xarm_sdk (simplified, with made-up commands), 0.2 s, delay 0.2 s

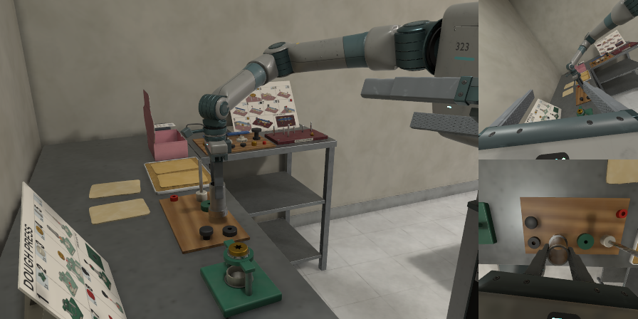R 562 -469 112, 0 0 -100, -14 -99 0, 48. L 489 150 477, 28 -96 -7, -87 -22 -44, 128. Base. Camera 885 560 583, -34 -88 -33, -93 36 -1
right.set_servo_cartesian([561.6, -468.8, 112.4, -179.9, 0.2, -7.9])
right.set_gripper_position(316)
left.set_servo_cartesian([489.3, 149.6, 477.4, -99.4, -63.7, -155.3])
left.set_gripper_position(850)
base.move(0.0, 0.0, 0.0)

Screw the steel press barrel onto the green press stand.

right.set_servo_cartesian([574.3, -364.9, 162.8, -180.0, 0.3, 10.1])
right.set_gripper_position(248)
left.set_servo_cartesian([489.1, 150.7, 477.2, -99.2, -63.8, -155.5])
